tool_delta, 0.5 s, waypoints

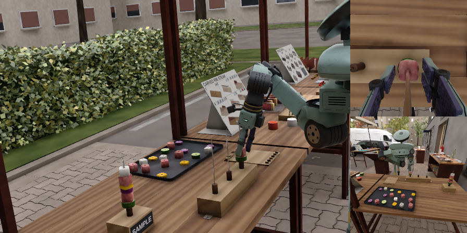R 194 486 1398, -25 96 15, 51 0 86, 44. Base. Camera 1437, -2 24 97, 100 9 0

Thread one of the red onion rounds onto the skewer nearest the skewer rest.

R537503396 B500500500
